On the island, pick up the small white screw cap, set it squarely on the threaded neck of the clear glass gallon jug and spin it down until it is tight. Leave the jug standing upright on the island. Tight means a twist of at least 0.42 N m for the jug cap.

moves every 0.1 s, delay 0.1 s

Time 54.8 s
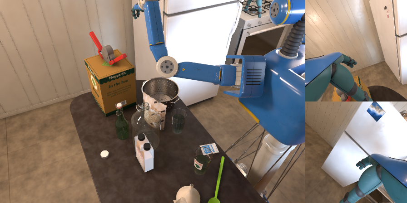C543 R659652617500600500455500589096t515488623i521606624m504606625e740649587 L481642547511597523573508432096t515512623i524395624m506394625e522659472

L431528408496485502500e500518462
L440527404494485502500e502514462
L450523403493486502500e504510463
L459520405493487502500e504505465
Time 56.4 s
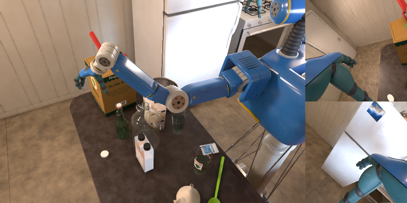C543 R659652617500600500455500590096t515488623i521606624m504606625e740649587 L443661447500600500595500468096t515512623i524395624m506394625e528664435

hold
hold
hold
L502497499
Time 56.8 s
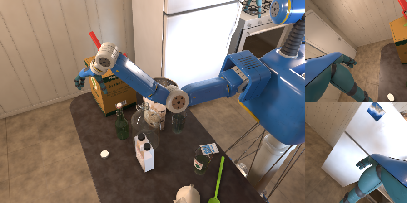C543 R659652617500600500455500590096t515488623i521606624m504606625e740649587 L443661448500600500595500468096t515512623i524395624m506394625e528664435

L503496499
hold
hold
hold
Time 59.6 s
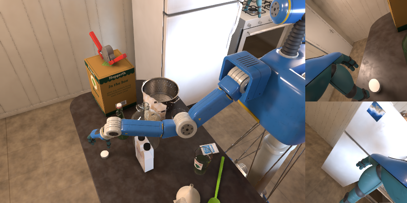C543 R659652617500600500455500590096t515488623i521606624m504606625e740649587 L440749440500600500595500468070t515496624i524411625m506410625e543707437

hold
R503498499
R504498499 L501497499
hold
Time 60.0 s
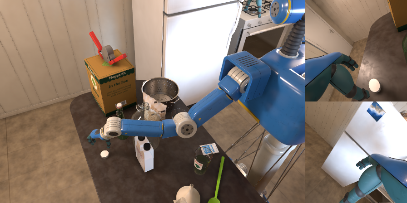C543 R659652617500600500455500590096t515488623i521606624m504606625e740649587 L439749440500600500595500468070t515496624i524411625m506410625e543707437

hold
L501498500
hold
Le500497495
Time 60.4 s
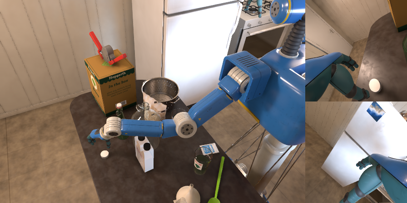C543 R660652617500600500455500590096t515488623i521606624m504606625e740649587 L439749440500600500595500468070t515496624i524411625m506410625e543707437

Le501491483
Le502484473
Le501478470
Le499475472
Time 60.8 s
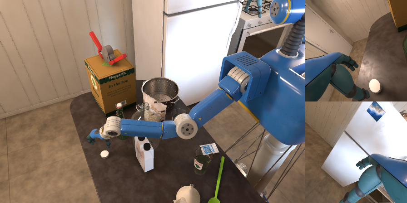C543 R659652617500600500455500590096t515488623i521606624m504606625e740649587 L439749441500600500595500468070t515496624i524411625m506410625e544701428

Le498472475
Le496470479
Le495469484
Le493469488
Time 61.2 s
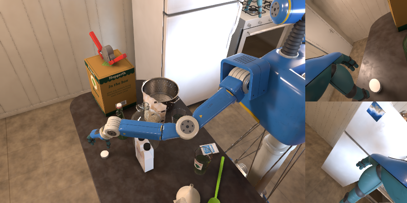C543 R659652617500600500455500590096t515488623i521606624m504606625e740649587 L439749441500600500595500468070t515496624i524411625m506410625e543690420

Le493467491
Le492467495
Le491469499
Le492471502
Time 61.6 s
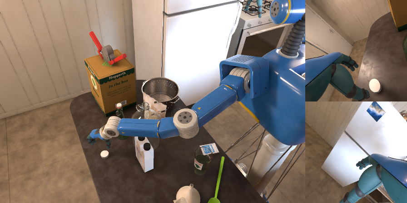C543 R659651617500600500455500590096t515488623i521606624m504606625e740649587 L439749440500600500595500468070t515496624i524411625m506410625e540678417

Le491474505
Le491474508
L502498500e490477510
Le492480510
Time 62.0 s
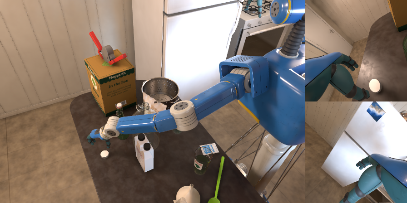C543 R659652617500600500455500589096t515488623i521606624m504606625e740649587 L439749440500600500595500468070t515496624i524411625m506410625e536667420

Le492485510
Le494486510
Le493487511
Le493490512
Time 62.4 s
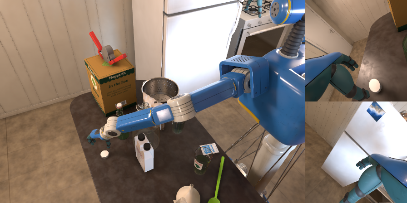C543 R660652617500600500455500590096t515488623i521606624m504606625e740649587 L439749440500600500595500468070t515496624i524411625m506410625e534661424

Re500499500 L501498499e496494508
R502499499
hold
hold
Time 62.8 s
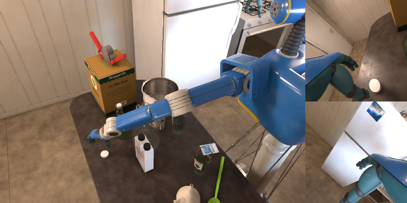C543 R659651617500600500455500590096t515488623i521606624m504606625e740649587 L439749440500600500595500468070t515496624i524411625m506410625e533660425

hold
L504508501t500498500i500501500m500501500
L505518502t500491500i500505500m500504500e501519498
L506531502t500497500i500502500m500502500e502532498
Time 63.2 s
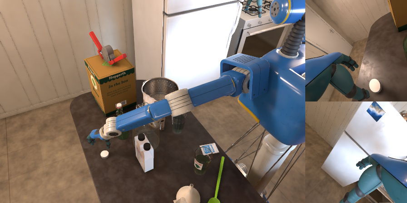C543 R660651617500600500455500590096t515488623i521606624m504606625e740649587 L440751441500600500595500468069t515495624i524411625m506411625e533663425

L504534502500500500500t500489500i500506500m500506500
L504531501t500497500i500502500m500502500
L502521501t500501500i500501500
L502509500t500505500
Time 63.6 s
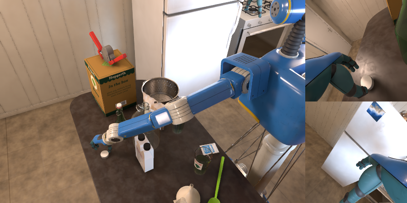C543 R659651617500600500455500590096t515488623i521606624m504606625e740649587 L441764441500600500595500468055t515486625i524417625m506415625e534674426

Li500499500
L502498499
hold
hold
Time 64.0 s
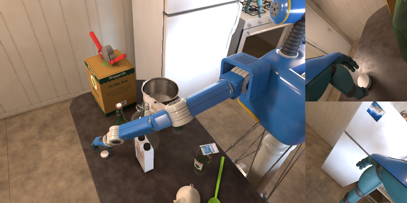C543 R660652617500600500455500590096t515488623i521606624m504606625e740649587 L441765441500600500595500468061t515491625i524416625m506415625e534675426

L500503499t500495500i500505500m501505500
L499509499
L499514499i500505500m500505500
L499515499t500496500i500505500m500505500
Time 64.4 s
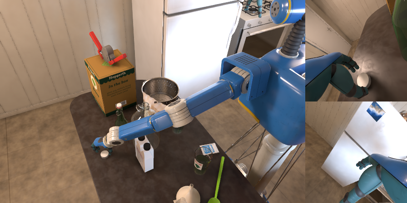C543 R660651617500600500455500590096t515488623i521606624m504606625e740649587 L440768441500600500595500468053t515487625i524420625m507419625e534680428

L500513499t500496500i500505500m500505500
L501509499t500496500i500505500m500505500
L502504500t500496500i500505500m500505500
Li500505500m500505500
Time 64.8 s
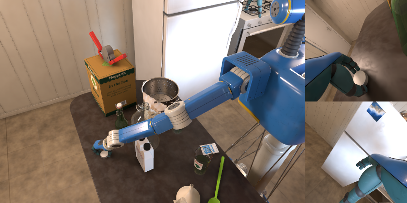C543 R660651617500600500455500590096t515488623i521606624m504606625e740649587 L440772441500600500595500468045t516485625i524425625m507425625e534685431

L501505500t500495500i500505500m500505500
Lt500495500i500505500m500505500
Li500505500m500505500
L501505499t500498500i500506500m500505500
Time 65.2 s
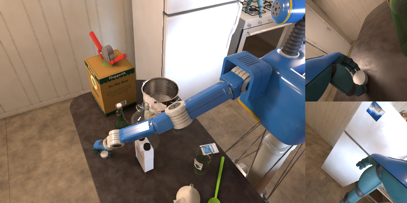C543 R660652617500600500455500590096t515488623i521606624m504606625e740649587 L440772441500600500595500468039t515484625i524430626m507431626e534685432

Lt500496500i500502500m500501500
Lt501492499i499503499m500502499
L502505499t501490499
L502504499t501489499i499504499m500503499
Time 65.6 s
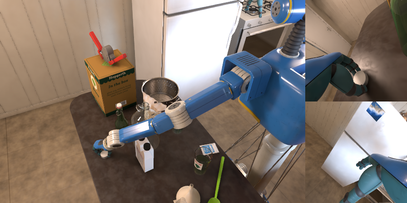C543 R660652617500600500455500590096t515488623i521606624m504606625e740649587 L440772441500600500595500468037t515483625i524431626m507432625e534685432

L501501499m500504499
L500495499
L500486499
L500472499
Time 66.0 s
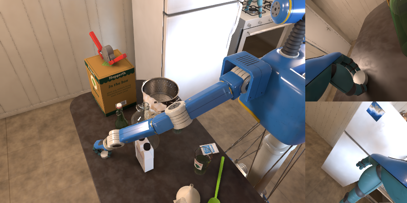C543 R659652617500600500455500590096t515488623i521606624m504606625e740649587 L440771441500600500595500468036t515482625i524430626m507431626e534682430

L501459499
L502450499
L503444499
L503442500
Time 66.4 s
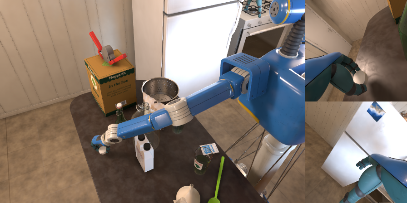C543 R659651616500600500455500590096t515488623i521606624m504606625e740649587 L439757441500600500595500468036t515482625i524430626m507431626e534665424

L502442500e504455494
L501444500e505461496
L501448499e506468496
L502451500e507473495
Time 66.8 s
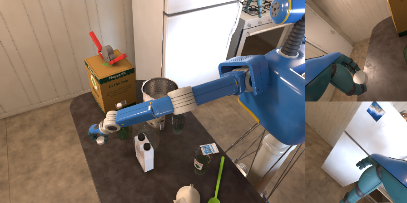C543 R660652617500600500455500590096t515488623i521606624m504606625e740649587 L439733441500600500595500468036t515482625i524430626m507431626e536649422

L503453501e510483488
L504453502t500492499i500505499e512492482
L506454507501500500500e512501479
L509455514e512505480
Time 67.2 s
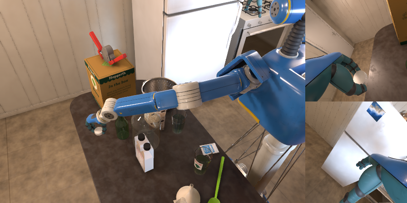C543 R659652617500600500455500590096t515488623i521606624m504606625e740649587 L440718442500600500595500468036t515482625i524430626m507431626e540645416

L513460525e510505484
L517466534e507505489
L521471543e503509493
L524475546e502513495
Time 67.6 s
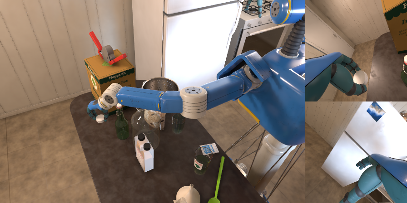C543 R660651616500600500455500590096t515488623i521606624m504606625e740649587 L446703454500600500595500468036t515482625i524430626m507431626e544647411

L525477549e496516501
L525478548e495516504
L525478549e490517510
L524478548e489506514
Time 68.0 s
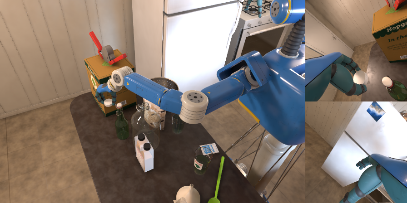C543 R659651617500600500455500590096t515488623i521606624m504606625e740649587 L454696471500600500595500468036t515482625i524430626m507431626e542654412

L522479544500500500500e490495515
L520482538
L516485529
L512489520
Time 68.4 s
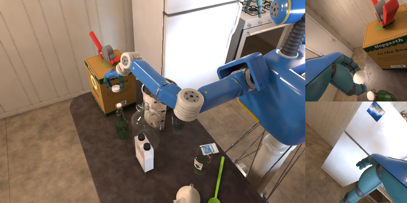C543 R659652617500600500455500590096t515488623i521606624m504606625e740649587 L461688489500600500595500468036t515482625i524430626m507431626e539651417

L508494510
L504496503
hold
hold
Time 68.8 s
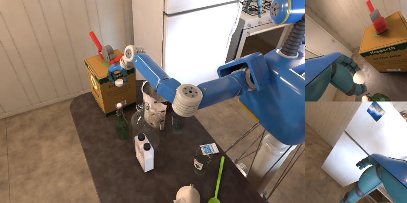C543 R660651617500600500455500590096t515488623i521606624m504606625e740649587 L463687491500600500595500468036t515482625i524430626m507431626e538650418

hold
hold
B501498505
B504494512
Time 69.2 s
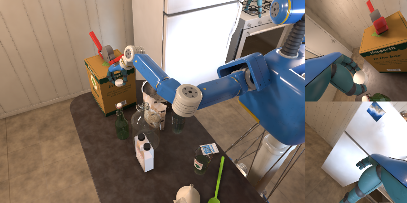C543 R659651617500600500455500589096t515488623i521606624m504606625e740649588 L463687490500600500595500468036t515482625i524430626m507431626e539650417

B507490520
B509487528
B511484536
B514481544
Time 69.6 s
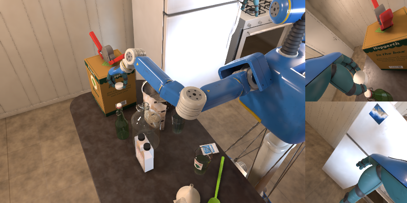C543 R651651621500600500448500586096t515488623i521606624m504606625e734649599 L465687480500600500597500476036t515482625i524430626m507431626e546650414

B516478550
B518475557
B521472563
B523470568
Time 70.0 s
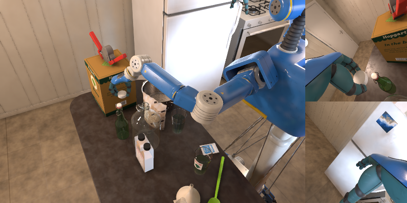C543 R636651628500600500437500578096t515488623i521606624m504606625e718649620 L471687463500600500599500489036t515482625i524430626m507431626e562650407

B524468574
B525466578
B527465581
B528464583
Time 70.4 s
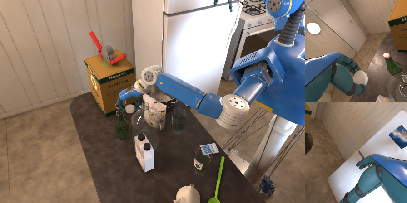C543 R610651634500600500422501563096t515488623i521606624m504606625e692649645 L484687438500600500599500510036t515482625i524430626m507431626e586650403

B529463585
B529462588
B530462589
B529463587
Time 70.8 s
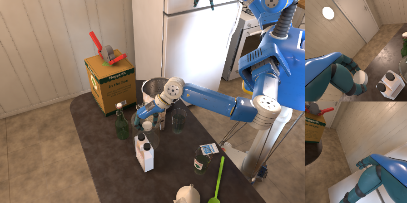C543 R579651635501600500409501541096t515488623i521606624m504606625e656649664 L506687413500600500594500535036t515482625i524430626m507431626e614650404

B530462588
B529463585
B528464583
B526465580
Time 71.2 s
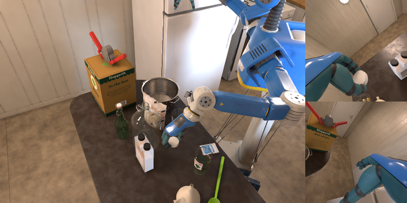C543 R546652626501600500401501515096t515488623i521606624m504606625e616649675 L536687393500600500581500559036t515482625i524430626m507431626e639650412

B525467577
B524469572
B522471567
B520473561
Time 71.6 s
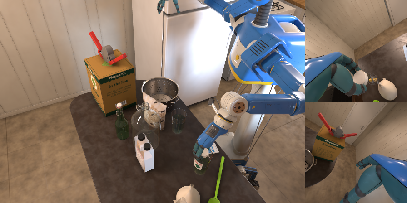C543 R526652615501600500400501496096t515488623i521606624m504606625e582649676 L559687385499600500568500573036t515482625i524430626m507431626e659650424

B518476555
B516479548
B513482541
B510485534
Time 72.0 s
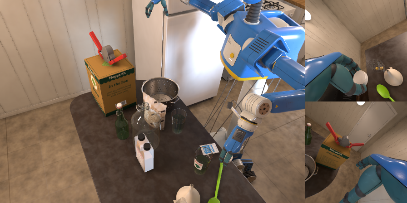C543 R509652603501600500402501480096t515488623i521606624m504606625e559649672 L581687380500600500555500583036t515482625i524430626m507431626e671650434

B508489526
B506492518
B503495509
hold
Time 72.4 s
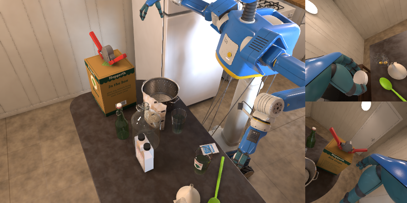C543 R504652597501600500403501474096t515488623i521606624m504606625e550649670 L588687380500600500550500586036t515482625i524430626m507431626e675650439

hold
hold
Rt500499500i500502500
Rt500493497i500508496m500504498
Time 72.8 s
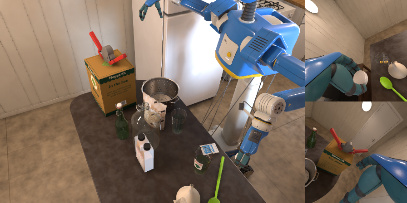C543 R505651597500600500403500474096t515488623i521606624m504606625e550649670 L589687380500600500550500586036t515482625i524430626m507431626e675650439

Rt500485492i500517490m500513492
Rt501480487i500521485m500518488
Rt500483486i500518486m500518486
Rt500489490i500512489m500513490
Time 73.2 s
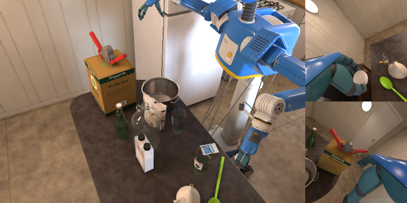C543 R505652597500600500403500474096t515471614i521622615m504621616e550649670 L588687380500600500550500586036t515482625i524430626m507431626e675650439

Rt501495495i500505494m500507494
Rt500498498
hold
Le499504499
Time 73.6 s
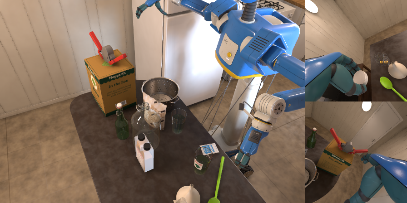C543 R505651597500600500403500474096t516464606i521629607m504630608e550649670 L588687380500600500550500586036t515482625i524430626m507431626e675650439

Le498510498
Le497518497
Le496520497
Le496524497
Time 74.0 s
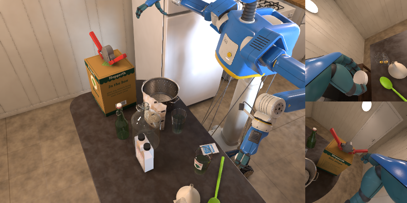C543 R505651597500600500403500474096t515464606i521630607m504630608e550649670 L588687380500600500550500586036t515482625i524430626m507431626e674656438

Le494524496
Le491525497
Le489527497
Le489525498
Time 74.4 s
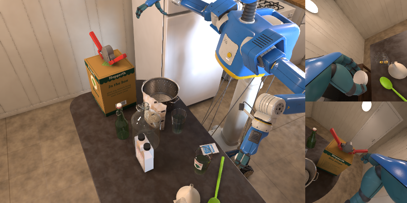C543 R505652597500600500403500474096t515464606i521630607m504630608e550649670 L588687380500600500550500586036t515482625i524430626m507431626e672666437

R501500499 L499498504e489519498
R502502494498501500500e499498499 L495499507500498500500e491510498
R502505486496503501500e499495498 L489498513500497500500
R502509478493505501500e496498495 L482497520500495500500
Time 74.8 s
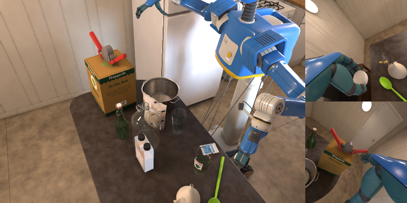C543 R505652595500600499403500475096t515464606i521630607m504630608e549648670 L587687381500600500549500587036t515482625i524430626m507431626e668671436

R502514468491506501500e489506488 L474497528500493500500t501491499m499505498
R502517458489507502500 L465497534500491500500
R502521450487508502500 L459498539500489500500
R502522447486509502500 L456498542500489500500
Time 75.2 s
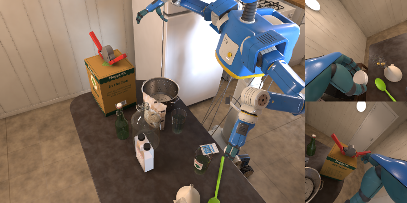C543 R506658581498599487401496484096t515464606i521630607m504630608e544651663 L576687391500600500540500591036t515482625i524430626m506432625e662664434

R502522448486509502500 L458498542500489500500
R503520451487509502500 L462497539500489501500
R504518453487508502500 L465497537500490501500
R504519452487508502500 L463498538501490501500
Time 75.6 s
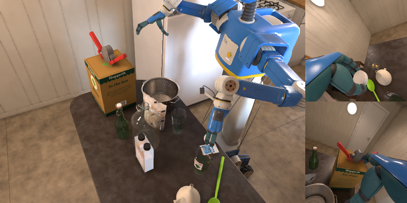C543 R506667558493595469400492498096t515464606i521630607m504630608e537658651 L558687408500600500524500597036t515482625i524430626m506432625e647658431

R504521448486509502500e485524460 L458498542501489501500e436518503
R503523445485510502500e487526454 L455498544500488500500e435507507
R503524444485510502500e490527452 L454497545500488500500e437495511
R503524445485510503500e494526451 L454497546500489500500e438490514
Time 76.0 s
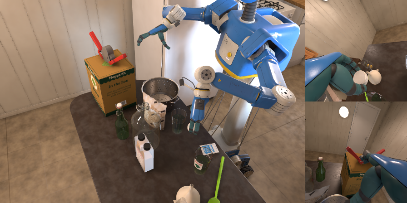C543 R507675539487588455401491511096t515464606i521630607m504630608e532667634 L543687421500600500511500599036t515482625i524430626m506432625e623661433

R504523446486509503500e496516454 L456496545500489500500e440483519
R506522446485509503500e498507455 L457496545500489500500e443476523
R506522445485510503500e498496455 L457496545500488501500e444471528
R505523445485510502500e500489452 L457497545500488501500e444472534
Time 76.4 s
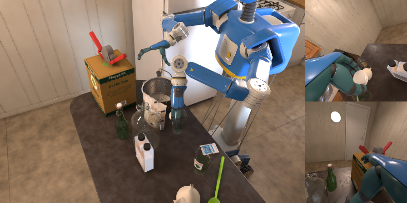C543 R508684516477578441404491525096t515464606i521630607m504630608e531670616 L525687438500600501496499600036t515482625i524430626m506432625e601653441

R503524445486510502500e502484451 L457497543500488501500e446476539
R500527448486509502500e506485450 L458498542500489500500e448477545
R498530451487508502500e510487450 L460498541500490500500e452480549
R495533457488508502500e513490452 L466497536500491501500e460482547
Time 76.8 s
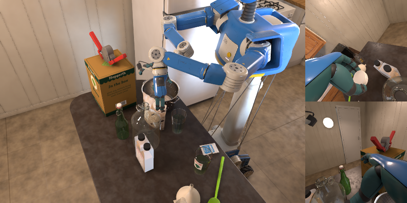C543 R508694494467565432408494539096t515464606i521630607m504630608e533665597 L508687453501600501480500598036t515482625i524430626m506432625e581644457

R493534462489507501500e515492454 L473497530500493501500e469486542
R492533470491506501500e516494459 L481497521499495501500e478490534
R491528478493505501500e515496467 L488497514499497501500e484495525
R493520486496503501500e512499476 L495497508500498501500
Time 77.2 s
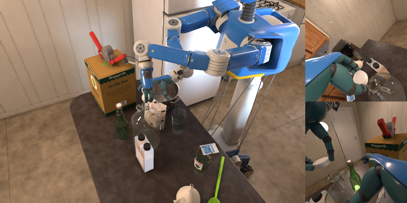C543 R505707480460555427412499547096t515464606i521630607m504630608e539662581 L498686463500600500471500596036t515482625i524430626m506432625e572639470

R495513492497502500500e508501485 Lt499491498i499505499
R498507497
Lt499492499i499504499m501503499
L501498502t500493499
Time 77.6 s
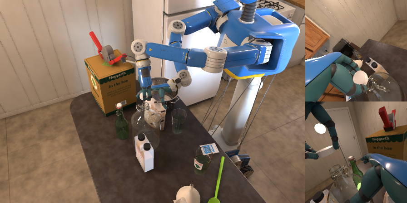C543 R503712476458552426413500549096t515464606i521630607m504630608e541662577 L497686464499600500469499595036t514483624i524431626m506432625e571639471

hold
Lt501493499
hold
hold
